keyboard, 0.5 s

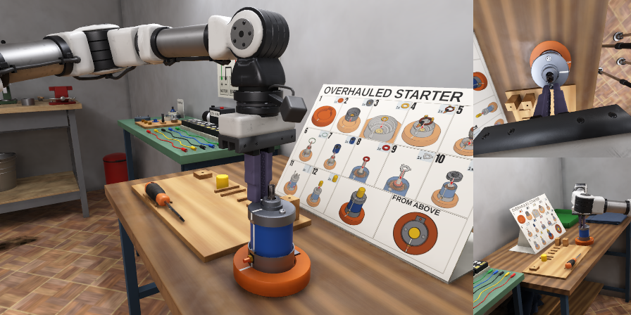R 30 176 466, 0 100 0, -77 0 -63, 8. Camera 298, 0 25 97, 100 2 0

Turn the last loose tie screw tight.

> d3 w2 e37 z15
